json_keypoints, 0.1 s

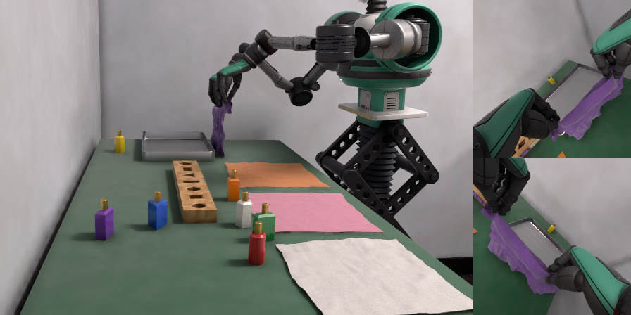R 498 -207 159, 5 4 -100, 97 22 6, 0, tips 15 43 125, 22 55 127, 4 51 127, -12 47 122, -28 49 109. L 505 -29 194, 8 -4 -100, -97 23 -8, 0, tips 13 -40 124, 22 -48 125, 2 -48 126, -12 -47 122, -28 -50 109. Base. Camera 767 1430 370, -20 -95 -24, -98 19 5
{"right": {"points": [491.6, -211.5, 279.2, 488.4, -209.1, 158.9, 507.9, -204.6, 160.1], "thumb": [14.6, 43.0, 125.5], "index": [21.9, 54.6, 126.7], "middle": [3.5, 51.1, 126.7], "ring": [-12.3, 47.1, 121.9], "little": [-28.0, 48.6, 108.7]}, "left": {"points": [495.9, -24.1, 313.7, 495.2, -26.6, 193.3, 514.6, -31.1, 195.0], "thumb": [12.8, -40.5, 124.3], "index": [21.5, -48.4, 125.1], "middle": [1.9, -48.0, 126.2], "ring": [-12.4, -47.2, 121.9], "little": [-28.1, -49.5, 108.7]}, "base": [0.0, 0.0, 0.000]}

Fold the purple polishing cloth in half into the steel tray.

{"right": {"points": [480.4, -211.4, 269.0, 474.9, -209.1, 148.7, 494.3, -204.6, 149.5], "thumb": [21.2, 86.7, 101.2], "index": [18.5, 28.8, 113.9], "middle": [5.2, 36.8, 118.7], "ring": [-12.3, 47.5, 121.8]}, "left": {"points": [482.6, -23.4, 303.4, 481.0, -26.1, 183.0, 500.4, -30.6, 184.5], "thumb": [20.6, -78.4, 103.1], "index": [18.2, -26.4, 113.4], "middle": [5.6, -35.7, 119.2], "ring": [-12.4, -47.8, 121.9], "little": [-27.9, -49.4, 108.7]}}
